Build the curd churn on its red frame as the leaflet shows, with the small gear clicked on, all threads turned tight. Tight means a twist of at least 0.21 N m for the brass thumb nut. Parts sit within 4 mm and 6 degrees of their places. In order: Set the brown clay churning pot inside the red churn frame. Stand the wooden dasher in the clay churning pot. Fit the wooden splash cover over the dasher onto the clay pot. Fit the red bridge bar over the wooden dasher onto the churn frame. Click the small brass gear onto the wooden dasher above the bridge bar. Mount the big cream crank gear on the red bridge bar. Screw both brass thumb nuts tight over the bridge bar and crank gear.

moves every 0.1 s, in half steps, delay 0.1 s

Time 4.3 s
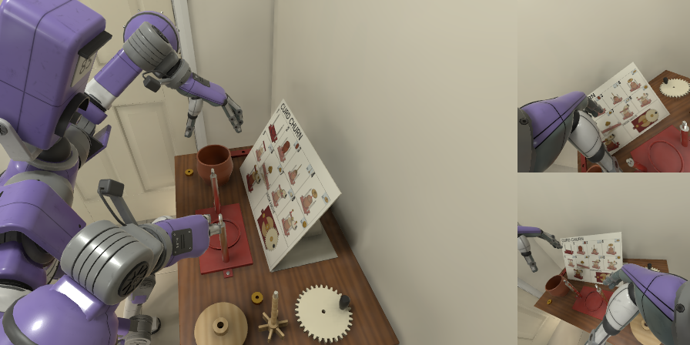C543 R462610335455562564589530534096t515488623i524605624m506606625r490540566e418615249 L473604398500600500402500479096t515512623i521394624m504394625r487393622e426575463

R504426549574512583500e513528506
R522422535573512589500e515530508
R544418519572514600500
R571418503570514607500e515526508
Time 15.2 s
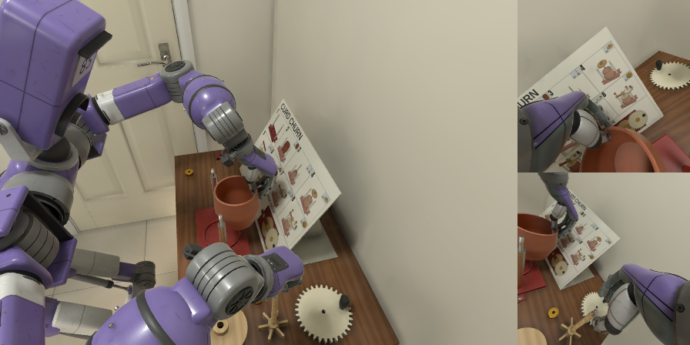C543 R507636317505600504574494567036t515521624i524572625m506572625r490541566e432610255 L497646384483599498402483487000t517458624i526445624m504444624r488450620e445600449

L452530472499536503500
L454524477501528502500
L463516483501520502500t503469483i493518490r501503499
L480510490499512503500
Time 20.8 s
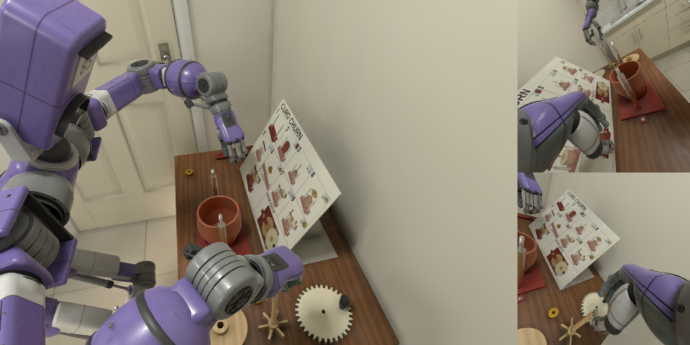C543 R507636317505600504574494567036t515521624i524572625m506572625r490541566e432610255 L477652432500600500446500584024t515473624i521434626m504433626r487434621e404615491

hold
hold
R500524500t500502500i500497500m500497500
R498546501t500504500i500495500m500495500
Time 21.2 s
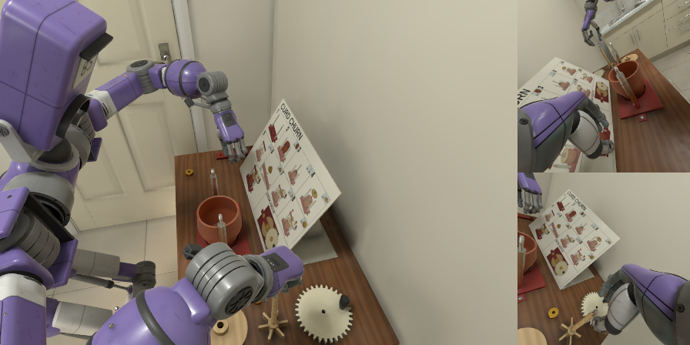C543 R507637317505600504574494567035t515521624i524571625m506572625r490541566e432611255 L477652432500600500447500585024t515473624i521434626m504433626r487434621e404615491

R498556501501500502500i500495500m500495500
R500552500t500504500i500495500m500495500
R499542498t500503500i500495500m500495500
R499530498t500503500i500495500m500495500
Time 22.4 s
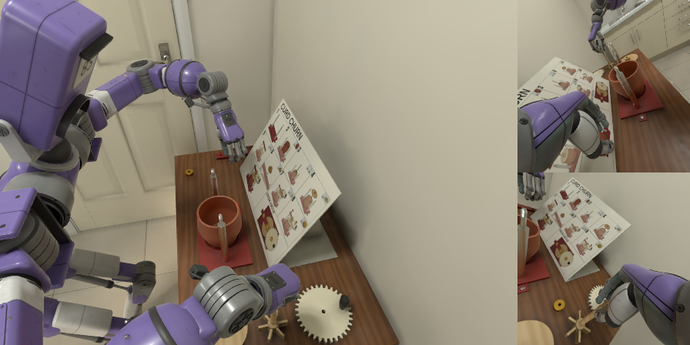C543 R507650317504600504574494567007t516534624i524556626m506557626r490541566e430614254 L477652432500600500447500585024t515473624i521434626m504433626r487434621e404615491

R499484503t500501499i500498499m500498499e503490501
R499464509500498500500t500504498i499496499m500496498r500500498
R494448527500494500500t500503499i499497499r500500497
R489446548500492500500
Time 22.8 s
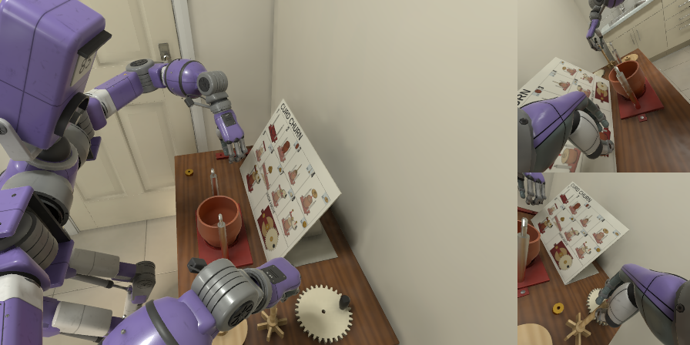C543 R507644319504600504573494568005t516535624i523554625m506556625r490541564e431611255 L477652432500600500447500585024t515473624i521434626m504433626r487434621e404614491

R485442568500488500500t500505499r500500497
R483444580500484500500t500507498i500498499r500500497
R480446585500482500500m500496499e548474535 Le502500499
R480448585500484500500r500500497
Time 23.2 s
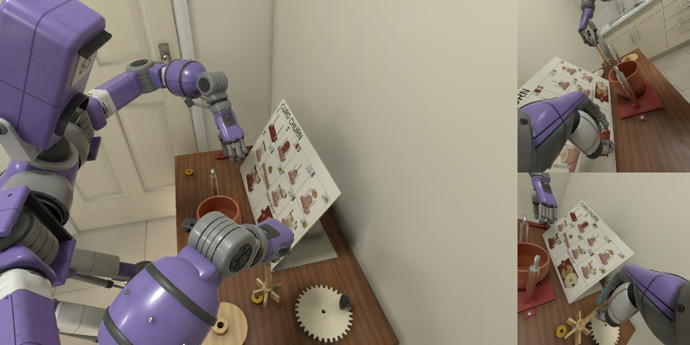C543 R503633333504600505566494575004t516535624i523554625m506556625r490541561e438609259 L477652432500600500447500585024t515473624i521434626m504433626r487434621e404614491

R480450583500484500500
R480450583501484502500r500501497
R480452585501484502500
R479452587500482500500e544464555
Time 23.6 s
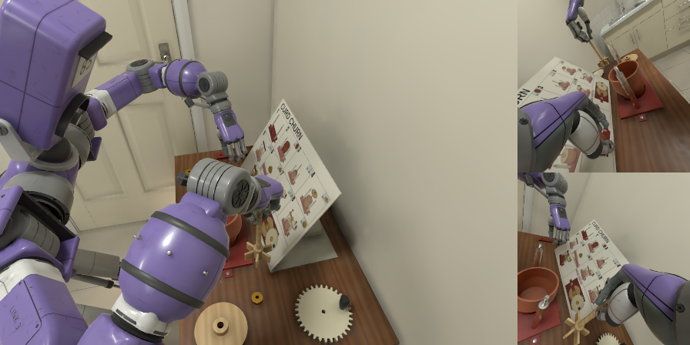C543 R498621354502600505556495583004t516536624i524553624m506556626r490541558e451602271 L477652432500600500447500585024t515473624i521434626m504433626r487434621e404614491

R474458585500482500500m500495498r500501499
R466462586502482499500
R454474577502482499500
R440486565500482500500
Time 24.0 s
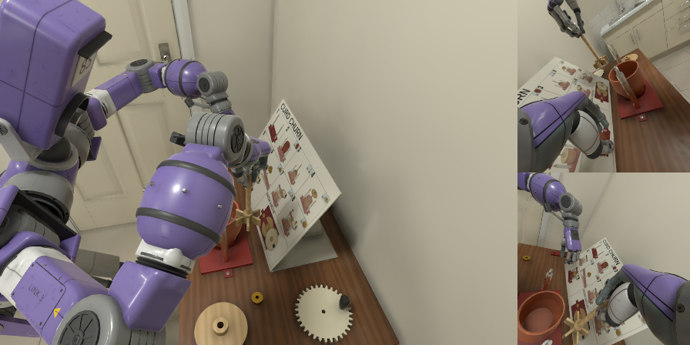C543 R493614369502600505546495589004t516536624i524553624m507556626r490542557e457597280 L477652432500600500447500585024t515473624i521434626m504433626r487434621e404614491

R428502550500482500500
R422512537500482500500t500507498m499495497r500501499e503492508
R436516522501486502500t501508498i499497500e497494499
R451514512501490502500i499497499m499494497
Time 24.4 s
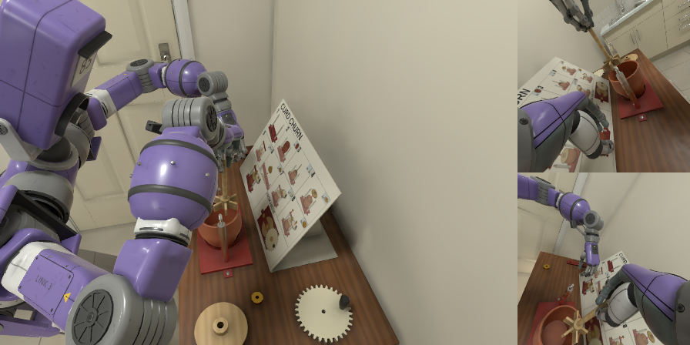C543 R477614379502600505534495594004t516536624i524553624m506555625r490543556e460594285 L477652432500600500447500585024t515473624i521434626m504433626r487434621e404614491

R472508505t500509497
Rt500510497i499496498
Ri499496499
hold
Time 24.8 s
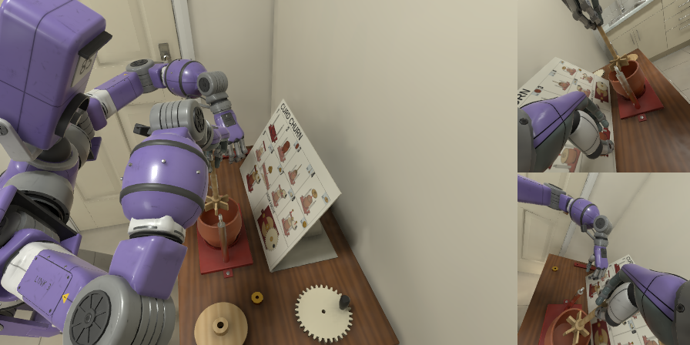C543 R472616380501600505531495595003t516536624i523553625m506555625r490543556e460594284 L477652432500600500447500585024t515473624i521434626m504433626r487434621e404614491

R500502500t499506498i500497499m500495498
R500516500502500499500
R499534498506498498500
R499548498i499498500
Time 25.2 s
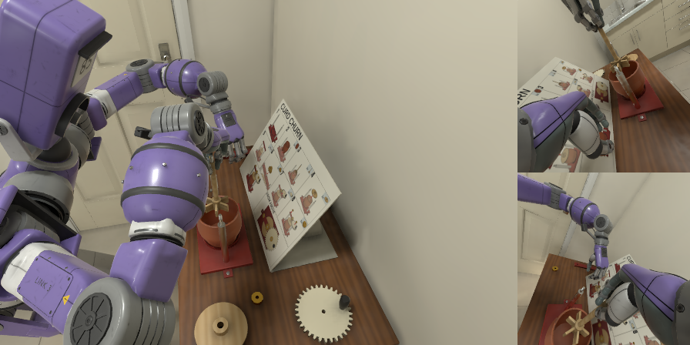C543 R472618380501600506531494595003t516536624i524552625m506555625r490543556e459595284 L477652432500600500447500585024t515473624i521434626m504433626r487434621e404614491

R499554498
R500562500
R500570500
R500568500e498528488
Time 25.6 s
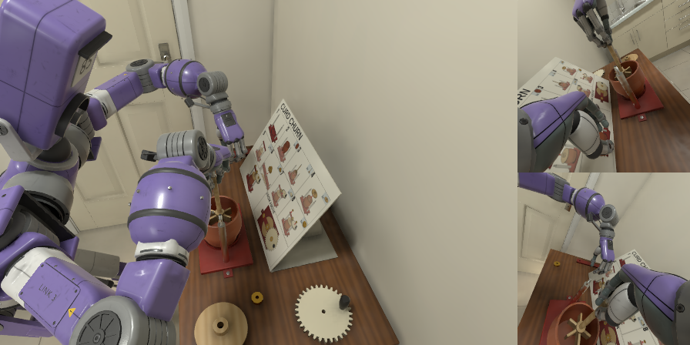C543 R472631380501600508530492595003t516536624i524553625m506555625r490543556e459601281 L477652432500600500447500585024t515473624i521434626m504433626r487434621e404614491

R500562500t499505498m500496498r500499501e496524493
R500546500e498516494
R500534500
R500526500t499508498i499498499m500495498
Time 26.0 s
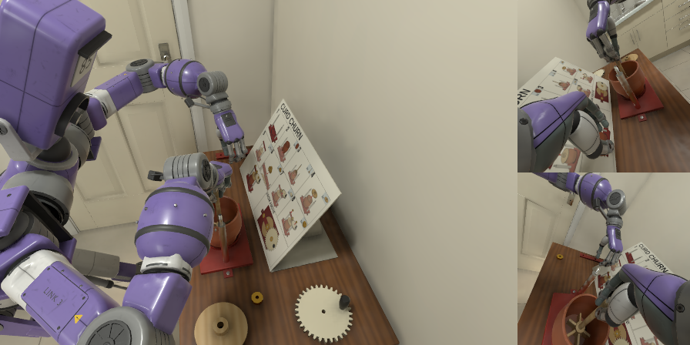C543 R472643380501600508530492595003t516535624i524552625m506555625r490542557e459607279 L477652432500600500447500585024t515473624i521434626m504433626r487434621e404614491

R500518500t499509498i499497499
R500510500r500501499
Rm500494497
Rt499508498m500495498
Rt499506498i500498499m500496498
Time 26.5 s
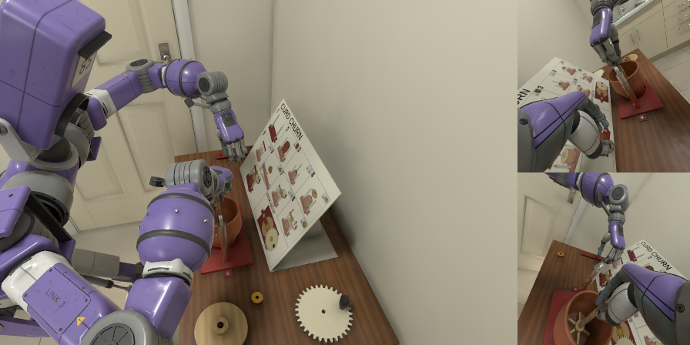C543 R472645380502600508530492595003t515536624i524552625m506555626r490543556e459608279 L477652432500600500447500585024t515473624i521434626m504433626r487434621e404614491

Rt499504499i500499500m500497499r500500501
Rt500502500m500499500
R498500501t500499500i499500500m500501500r500500499
Ri500501500r500500499
Rt500499500i500502500m500502500
R500500500t500498500i500503500m500502500
Rt500496500i500506500m500505500r500500501
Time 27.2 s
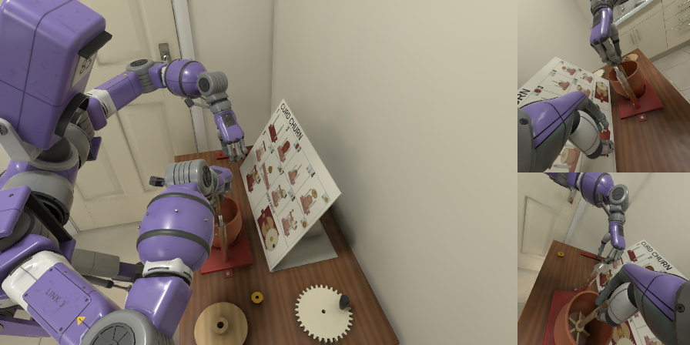C543 R472645380501600508530492595006t515534624i523553626m506557626r490543555e459608279 L477652432500600500447500585024t515473624i521434626m504433626r487434621e404614491

Rt500490500i500513500m500510500r500498505
Rt500493500r500499505
Rt500497500r500499505
Rr500499505
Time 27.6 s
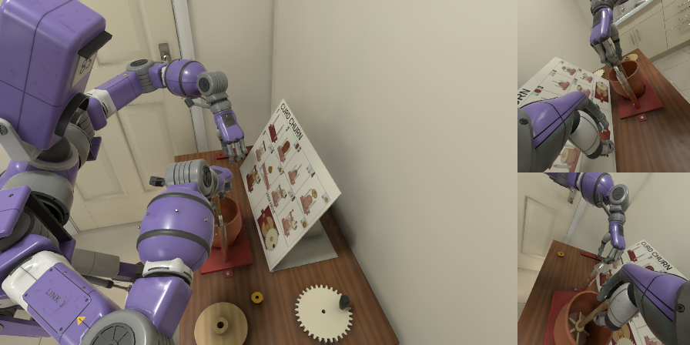C543 R472645380501600508530492595026t515526625i523566625m506567626r490542560e459608279 L477652432500600500447500585024t515473624i521434626m504433626r487434621e404614491

R500496500t500500499i500501500r500499505
R500474500t500494500i500506500m500506500r500499504
R502450499500502500500t500488500i500512500m500512499
R503438495t500484500i500516500m500516499
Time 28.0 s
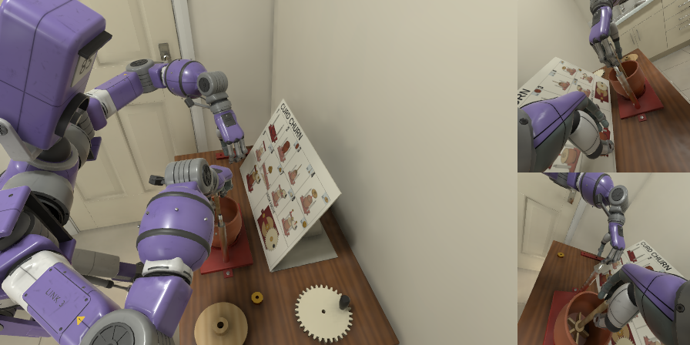C543 R472643380501600508530492595029t515525624i523569626m506569626r490541565e459608279 L477652432500600500447500585024t515473624i521434626m504433626r487434621e404614491

R503442484500506500500t500482500i500517500m500517500
R511448458500514500500t500485500i500514500m500514500
R517454431500524500500t500491500m500508500
R521470413502530499500e443494437
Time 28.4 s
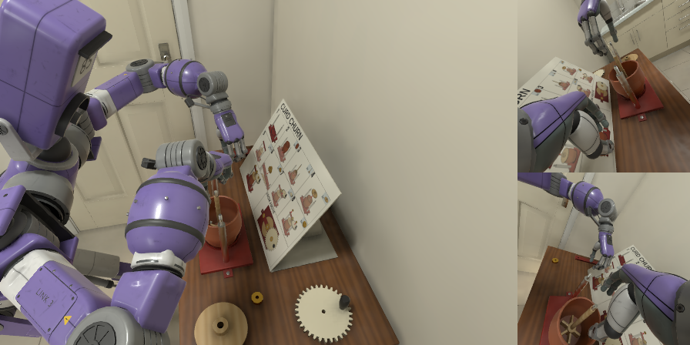C543 R474631376502600508535492593069t515505624i523589626m506589626r490540566e457603277 L477652432500600500447500585024t515473624i521434626m504433626r487434621e404614491

R522482404502532499500e433500432
R522504404500530500500
R520526404500526500500
R514548411499520498500
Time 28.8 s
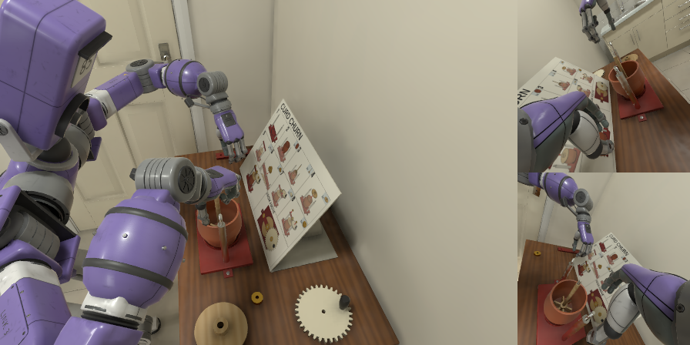C543 R479628354504600508557491581076t515501624i523592626m506592625r490540566e439606260 L477652432500600500447500585024t515473624i521434626m504433626r487434621e404614491

R507562420497512499500
R501570428
R497578429500502500500
R494578432
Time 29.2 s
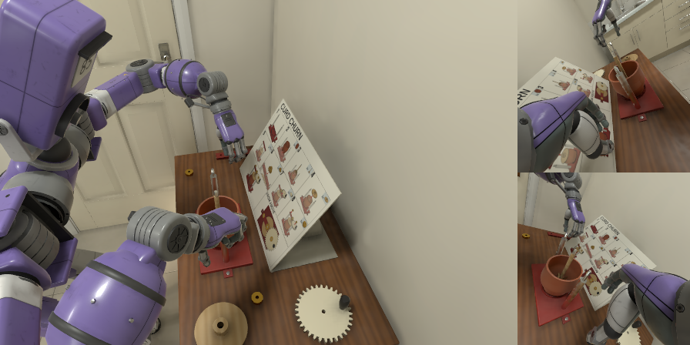C543 R480641337506600507563491577076t515501624i523592626m506592625r490540566e423612251 L477652432500600500447500585024t515473624i521434626m504433626r487434621e404614491

R492578433500498500500
R492578433500496500500
R493574437
R495560449500498500500
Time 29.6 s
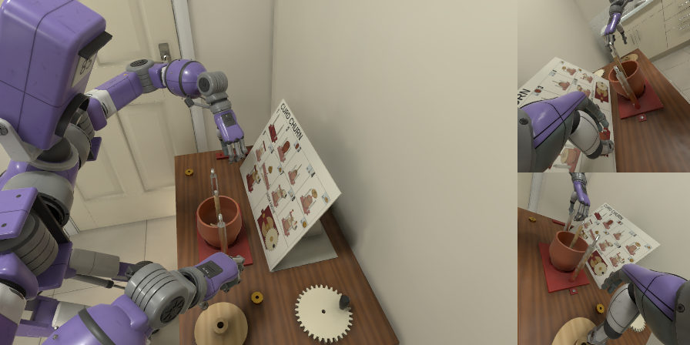C543 R479656324506600508562490578076t515501624i523592626m506592625r490540566e411613247 L477652432500600500447500585024t515473624i521434626m504433626r487434621e404614491

R497542465499498498500
R498520482 L500500500
R500506494500500500500
R500500500
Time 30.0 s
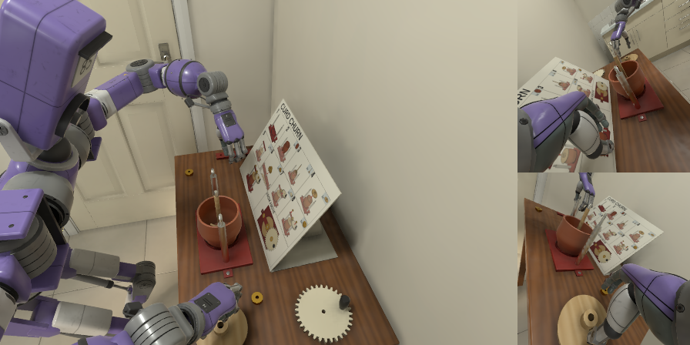C543 R478666316507599508561489578076t515501624i523592626m506592625r490540566e404613246 L477652432500600500447500585024t515473624i521434626m504433626r487434621e404614491

hold
R500504500t500503500i500498500m500497500
R500518500t500509500i500493500m500492500
R500536500t500512500i500489500m500488500e504508499
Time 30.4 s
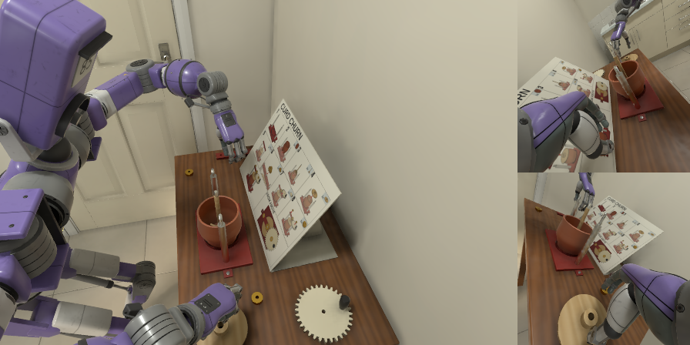C543 R478666316506599508561490578075t515502624i523592626m506592625r490540566e404613246 L477652432500600500447500585024t515473624i521434626m504433626r487434621e404614491

R500546500t500512500i500489500m500488500
R500544500t500511500i500489500m500488500
R499534498t500510500i500488500m500488500
R497526499t500509500i500488500m500488500
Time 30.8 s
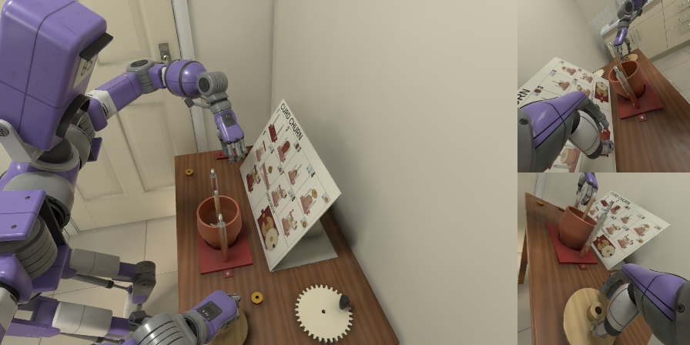C543 R478674316506599508561490578047t515516624i523579626m506577625r490540566e405614246 L477652432500600500447500585024t515473624i521434626m504433626r487434621e404615491

Rt500509500i500488500m500493500
Rt500509500i500494500m500498500
R500500500t500502499i500498499m500497499
Rt501512496i499494497m500492497r500500498
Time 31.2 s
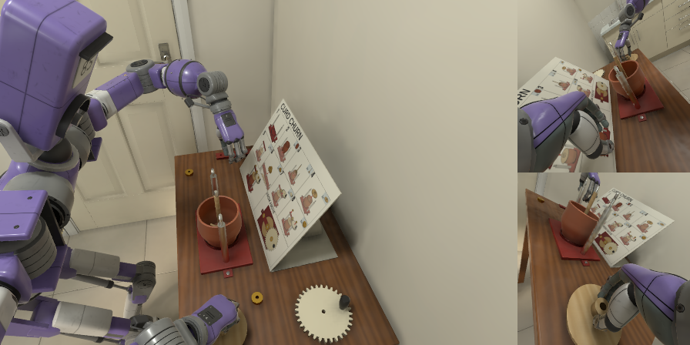C543 R478678316506599508561490578028t515524625i524567626m506568626r490540566e406614246 L477652432500600500447500585024t515473624i521434626m504433626r487434621e404615491

Rt502521493i498489496m500488495r500500497
Rt502524492i498489496m500488495
R501496502t502524493i498488497m499487496r500500497
R501472502r500500497
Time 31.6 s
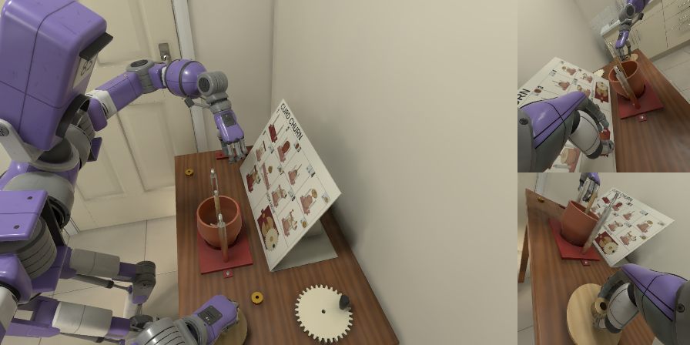C543 R478678316506599508561490578026t515525624i523566625m506566625r490540563e406614246 L477652432500600500447500585024t515473624i521434626m504433626r487434621e404615491

R500444506
R497420516m500488495r500500497
R497404528
R496404537
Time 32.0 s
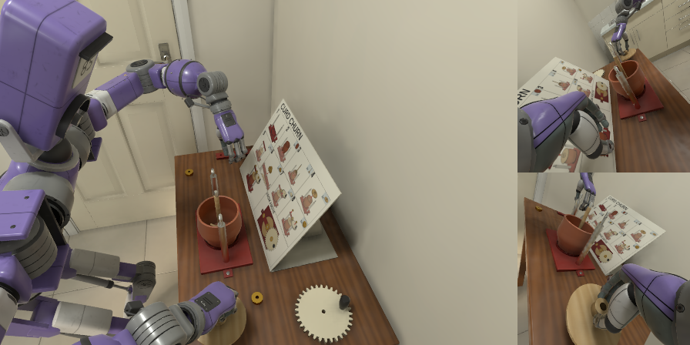C543 R477662319507599508561489578025t515525624i523565625m505565625r490541559e406613246 L477652432500600500447500585024t515473624i521434626m504433626r487434621e404615491

R496406544500502500500r500501498
R496404546500504500500
R496404546
R493404549501504502500t501525492r500501499
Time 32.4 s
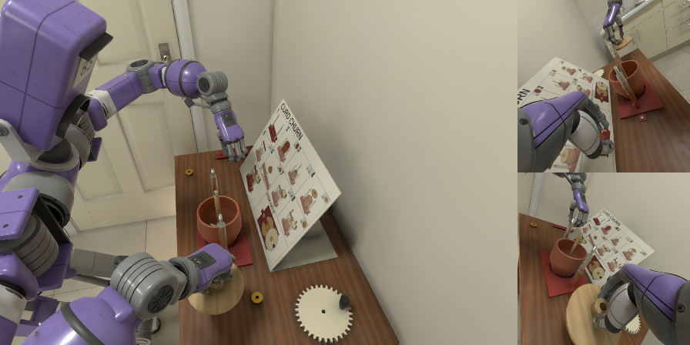C543 R477641329507599508563490577025t516525624i523565625m505565625r490542557e415612248 L477652432500600500447500585024t515473624i521434626m504433626r487434621e404615491

R495410553e572476524
R495420565500500500500e579466533 Le502502499
R493434578500496500500e584462541
R490452590500494500500e588462555
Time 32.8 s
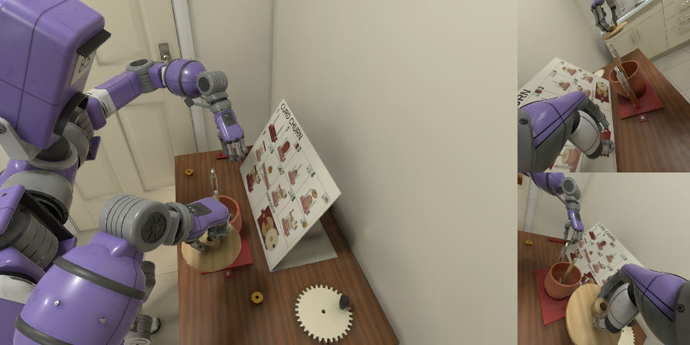C543 R475624342506600508563490577025t515525624i523565625m505565625r490542557e431606255 L477652432500600500447500585024t515473624i521434626m504433626r487434621e404615491

R491468598500492500500e586464560
R490486603500488500500e582468567
R491498604500486500500e575470572
R492512602500484500500
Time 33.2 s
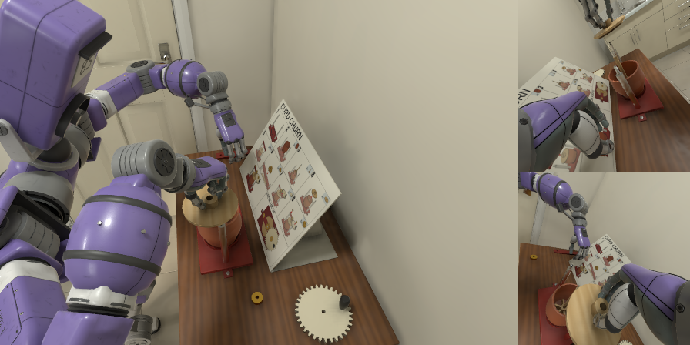C543 R473620361505600507558491581025t515525624i523565625m505565625r490542557e445600265 L477652432500600500447500585024t515473624i521434626m504433626r487434621e404615491

R495524597502482499500
R500534570502484499500
R504532543502488499500
R502520518
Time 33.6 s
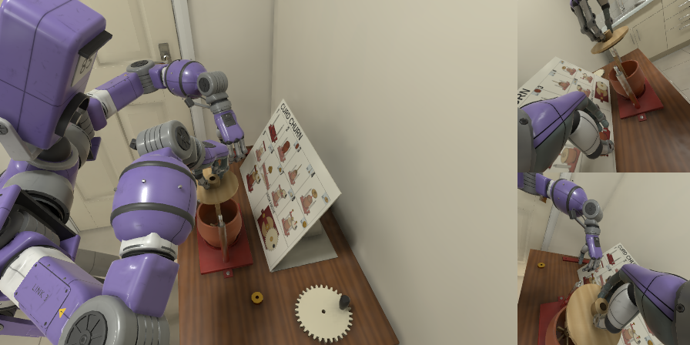C543 R473626380504600508547491588025t515525624i523565625m505565625r490542557e459599281 L477652432500600500447500585024t515473624i521434626m504433626r487434621e404615491

hold
R500500500
hold
R500502500
R500510500497498499500
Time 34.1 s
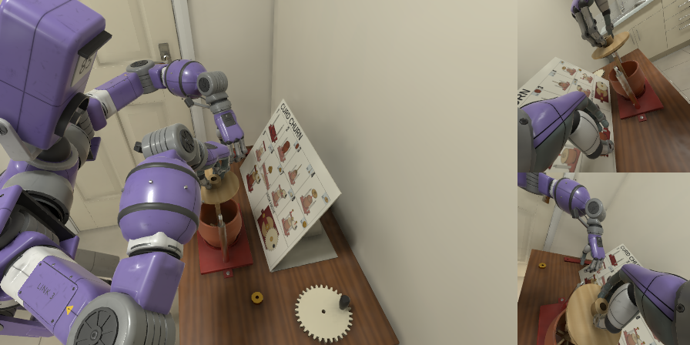C543 R472627380504600509547490588025t515525624i523565625m505565625r490542557e459600282 L477652432500600500447500585024t515473624i521434626m504433626r487434621e404615491

R500520500
R500526500497500499500
R500528500t500524492r500501499
R500538500
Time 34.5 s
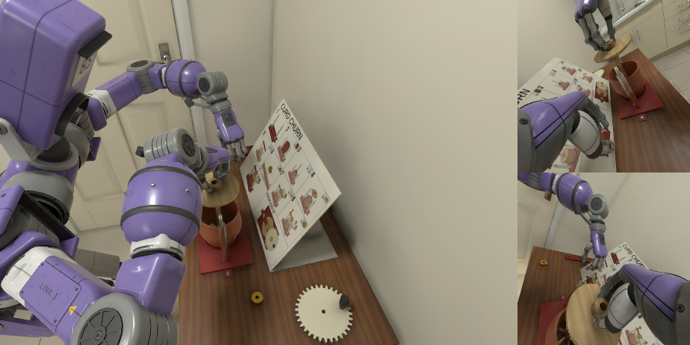C543 R473631380505600507546491588025t515525624i523565625m505565625r490542557e460601282 L477652432500600500447500585024t515473624i521434626m504433626r487434621e404615491

R500548500e499520492
R500552500e499518492
R500550500
R500542500
